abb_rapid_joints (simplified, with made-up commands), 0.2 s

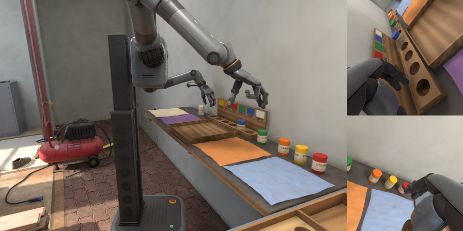R joints 15 138 -52 123 -31 10 151, 442 -416 1056, 0 0 -100, 100 0 0, 96, tips 17 -13 122, 29 106 123, 6 107 125, -13 40 67. L joints -24 38 10 135 61 -72 -52, 410 317 914, 24 12 -96, -48 88 -1, 64, tips 17 -6 124, 27 -87 125, 6 -87 125, -13 -40 67. Torso joints 710. Base. Camera 190 -1204 1218, -2 97 -25, 100 2 -1
T_ROB_R: MoveAbsJ [15.0,138.4,-51.9,122.9,-30.5,10.4,151.4], v10, fine, tool0;
T_ROB_R: g_MoveTo 96.0;
T_ROB_R: Set_thumb [16.8,-13.0,121.8];
T_ROB_R: Set_index [29.1,106.0,123.5];
T_ROB_R: Set_middle [5.6,107.0,124.6];
T_ROB_R: Set_ring [-13.1,40.0,67.0];
T_ROB_L: MoveAbsJ [-23.5,37.8,9.6,134.6,60.5,-71.6,-52.0], v10, fine, tool0;
T_ROB_L: g_MoveTo 64.1;
T_ROB_L: Set_thumb [16.9,-6.2,123.8];
T_ROB_L: Set_index [27.2,-86.6,124.9];
T_ROB_L: Set_middle [5.6,-87.1,124.7];
T_ROB_L: Set_ring [-13.1,-40.5,66.7];
Set_torso [710.2];
Set_base [0.0,0.0,0.0];

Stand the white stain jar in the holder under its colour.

T_ROB_R: MoveAbsJ [14.9,138.5,-51.8,123.0,-30.5,10.4,151.4], v10, fine, tool0;
T_ROB_R: Set_thumb [16.8,-12.7,121.9];
T_ROB_R: Set_ring [-13.0,40.0,67.1];
T_ROB_L: MoveAbsJ [-26.8,38.5,16.7,132.5,67.3,-72.7,-58.0], v300, fine, tool0;
T_ROB_L: g_MoveTo 64.6;
T_ROB_L: Set_thumb [17.0,-5.9,123.8];
T_ROB_L: Set_index [27.2,-86.8,124.9];
T_ROB_L: Set_middle [5.6,-87.3,124.8];
T_ROB_L: Set_ring [-13.1,-40.5,66.8];
Set_base [-0.2,0.0,0.0];
